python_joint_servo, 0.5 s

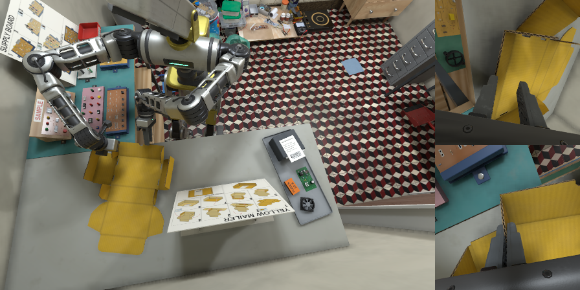R joints 105 53 -119 101 98 -78 40, 424 -280 67, -10 -5 -99, -8 100 -4, 2. L joints 99 -21 -113 99 58 -88 40, 362 -131 73, 69 3 -72, 72 4 69, 28. Torso joints 405. Base. Camera 626 207 935, -32 -2 -95, -14 99 3
right.servo_j([1.839, 0.927, -2.077, 1.771, 1.714, -1.368, 0.701])
right.gripper.move(0.002)
left.servo_j([1.735, -0.368, -1.978, 1.733, 1.019, -1.543, 0.702])
left.gripper.move(0.028)
torso.move(0.405)
base.move(0.000, 0.000, 0.000)

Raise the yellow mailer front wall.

right.servo_j([1.772, 0.737, -2.062, 1.476, 1.876, -1.564, 0.542])
right.gripper.move(0.000)
left.servo_j([1.738, -0.371, -1.977, 1.730, 1.021, -1.545, 0.699])
torso.move(0.403)
